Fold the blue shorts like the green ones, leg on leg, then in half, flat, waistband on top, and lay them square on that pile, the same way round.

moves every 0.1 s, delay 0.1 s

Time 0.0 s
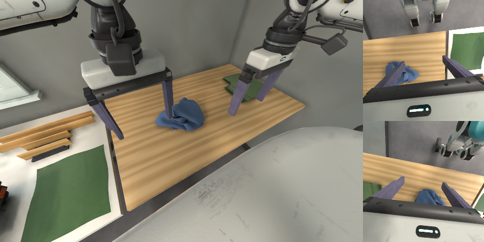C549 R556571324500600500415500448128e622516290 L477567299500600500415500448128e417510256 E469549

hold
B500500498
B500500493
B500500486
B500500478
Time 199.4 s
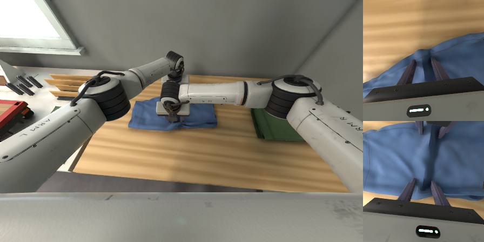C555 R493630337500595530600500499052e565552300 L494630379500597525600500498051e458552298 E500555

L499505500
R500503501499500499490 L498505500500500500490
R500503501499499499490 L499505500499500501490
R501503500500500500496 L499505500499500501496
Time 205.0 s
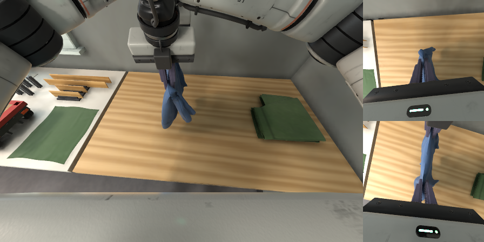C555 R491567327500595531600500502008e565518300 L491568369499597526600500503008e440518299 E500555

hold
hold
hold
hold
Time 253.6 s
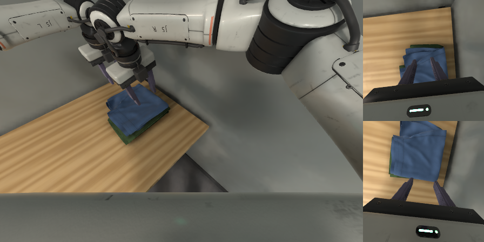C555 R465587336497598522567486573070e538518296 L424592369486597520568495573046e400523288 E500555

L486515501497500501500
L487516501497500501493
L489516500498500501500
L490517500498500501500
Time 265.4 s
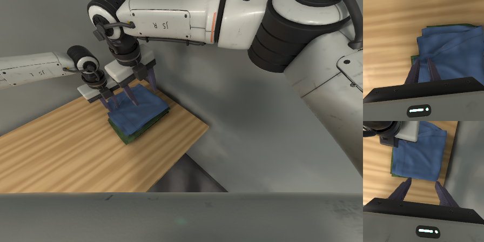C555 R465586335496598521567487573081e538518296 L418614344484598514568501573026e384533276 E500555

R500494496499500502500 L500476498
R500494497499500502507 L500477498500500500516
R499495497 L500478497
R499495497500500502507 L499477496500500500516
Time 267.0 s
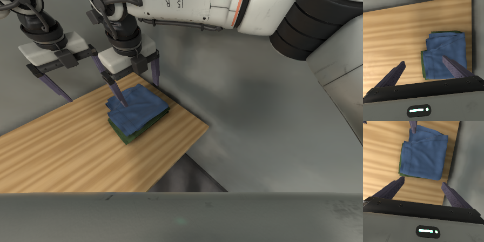C555 R465577330487597519568494573128e545513297 L415577335484598514568500574128e379519267 E500555

L500501500
hold
hold
hold
L500500500 B496500500
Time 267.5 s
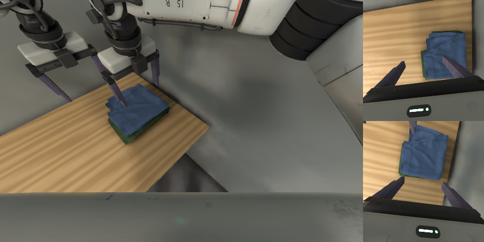C555 R465577330487597519568494573128e545513297 L415577335484598514567501574128e379519267 E500555

B486500500
B471500500
B458500500
B448500500
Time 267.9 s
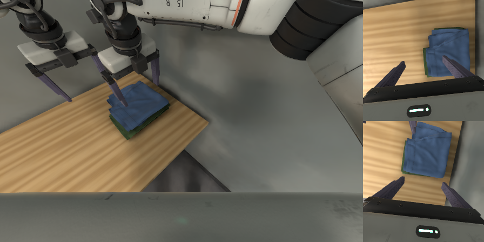C555 R465577330487597519568495573128e545513299 L415578334484598513567501574128e379519269 E500555

B443500500
B443500500
B448500500
B457500500
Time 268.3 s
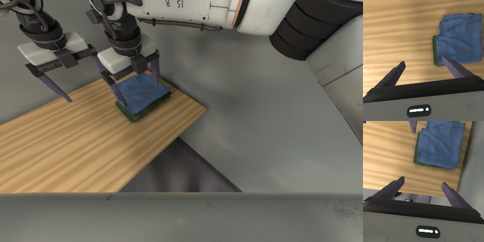C555 R465577330487597519568494573128e545514300 L415577335484598514567501574128e379519270 E500555

B469500500
B484500500
hold
hold
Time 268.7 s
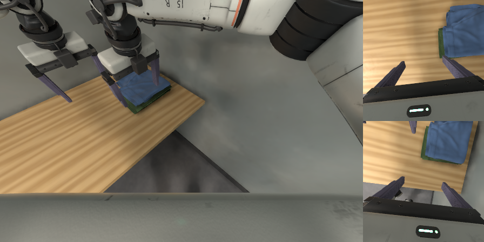C555 R465577330487597520568494573128e545514298 L415577335484598514567500574128e379519268 E500555

hold
hold
hold
hold
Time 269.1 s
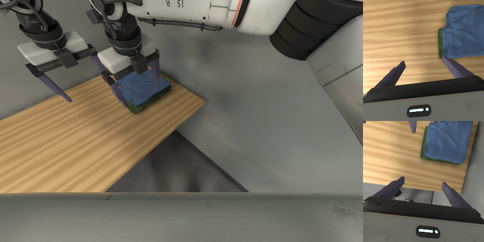C555 R465577330487597519568494573128e545513297 L415577335484598514567501574128e379519267 E500555

hold
hold
hold
hold
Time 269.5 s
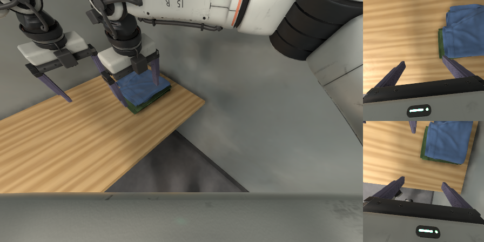C555 R465577330487597519568494573128e545513297 L415577335484598513567501574128e379519267 E500555

hold
hold
hold
hold
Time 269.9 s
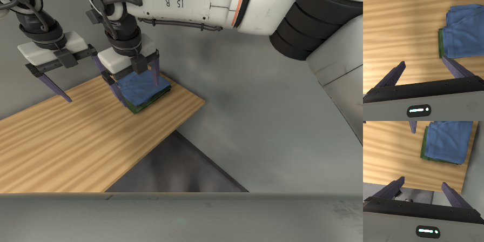C555 R465577330487597519568494573128e545513297 L415577335484598513567501574128e379519267 E500555

done
